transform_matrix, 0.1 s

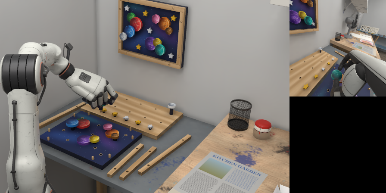R 606 190 142, 40 5 -91, 23 -97 5, 22, tips 24 37 155, 24 96 156, 9 64 89, -14 60 79, -31 60 72. Base. Camera -470 -688 886, 75 47 -46, 55 -84 3
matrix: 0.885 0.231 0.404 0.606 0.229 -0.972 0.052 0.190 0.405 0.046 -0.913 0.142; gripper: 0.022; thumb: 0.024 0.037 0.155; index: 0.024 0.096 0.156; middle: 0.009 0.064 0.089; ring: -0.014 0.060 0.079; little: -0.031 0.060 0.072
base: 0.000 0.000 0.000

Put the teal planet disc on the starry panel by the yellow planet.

matrix: 0.915 0.103 0.389 0.559 0.115 -0.993 -0.008 0.165 0.386 0.052 -0.921 0.140; gripper: 0.007; thumb: 0.025 0.046 0.151; index: 0.025 0.086 0.152; ring: -0.015 0.060 0.080
